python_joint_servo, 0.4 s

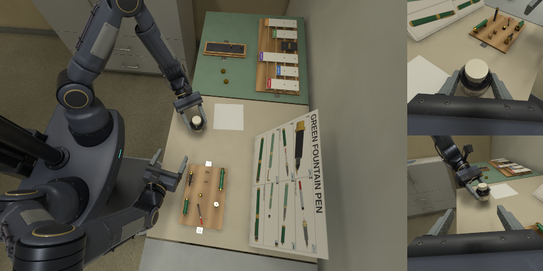R joints -5 50 -2 122 98 53 6, 397 57 130, 15 94 -31, 99 -15 0, 88. L joints 31 40 -4 114 72 43 21, 455 232 58, 46 -67 -58, -83 -56 -1, 61. Torso joints 528. Base. Camera 575 -185 895, -9 40 -91, 99 14 -4
right.servo_j([-0.092, 0.876, -0.039, 2.126, 1.716, 0.919, 0.112])
right.gripper.move(0.088)
left.servo_j([0.548, 0.703, -0.068, 1.991, 1.265, 0.750, 0.368])
left.gripper.move(0.061)
torso.move(0.528)
base.move(0.000, 0.000, 0.000)

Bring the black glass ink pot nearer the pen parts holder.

left.servo_j([0.607, 0.770, -0.062, 2.037, 1.272, 0.757, 0.216])
left.gripper.move(0.057)
